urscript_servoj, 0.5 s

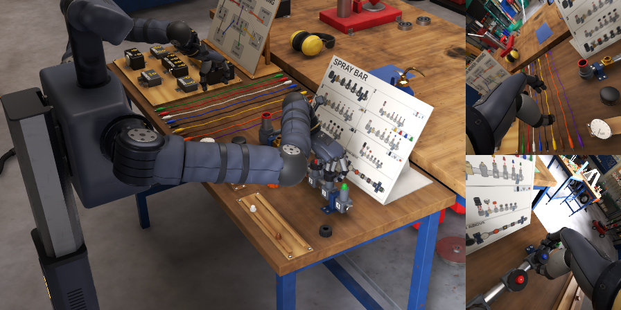R joints 76 20 -85 79 44 -106 117, 620 -147 953, 1 0 -100, 47 -88 0, 30, tips 13 22 124, 24 67 125, 6 68 125, -9 42 57, -22 41 52. L joints 93 76 -91 124 59 -73 63, 497 328 1061, 0 0 -100, -98 -18 0, 60, tips 15 -9 124, 24 -84 125, 6 -85 126, -10 -40 66, -21 -39 60. Torso joints 741. Base. Camera -232 -1348 1985, 35 76 -55, 89 -45 -5
servoj([1.3206, 0.3437, -1.4789, 1.3718, 0.7682, -1.8434, 2.0416]) # right
rq_move(174) # right
set_thumb([0.013, 0.022, 0.124]) # right
set_index([0.024, 0.067, 0.125]) # right
set_middle([0.006, 0.068, 0.125]) # right
set_ring([-0.009, 0.042, 0.057]) # right
set_little([-0.022, 0.041, 0.052]) # right
servoj([1.6292, 1.3276, -1.5840, 2.1681, 1.0376, -1.2742, 1.1040]) # left
rq_move(95) # left
set_thumb([0.015, -0.009, 0.124]) # left
set_index([0.024, -0.084, 0.125]) # left
set_middle([0.006, -0.085, 0.126]) # left
set_ring([-0.010, -0.040, 0.066]) # left
set_little([-0.021, -0.039, 0.060]) # left
set_torso([0.741])
set_base([0.000, 0.000, 0.0000])

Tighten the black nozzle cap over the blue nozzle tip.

servoj([1.3670, 0.6661, -1.5757, 1.6706, 0.8114, -1.1528, 1.1662]) # right
rq_move(163) # right
set_thumb([0.015, 0.021, 0.124]) # right
set_index([0.024, 0.070, 0.125]) # right
set_middle([0.006, 0.071, 0.125]) # right
set_ring([-0.010, 0.042, 0.060]) # right
set_little([-0.021, 0.040, 0.053]) # right
servoj([1.6280, 1.3285, -1.5848, 2.1678, 1.0364, -1.2724, 1.1041]) # left
set_middle([0.006, -0.085, 0.125]) # left
set_little([-0.022, -0.039, 0.059]) # left
set_base([0.000, 0.000, 0.0002])
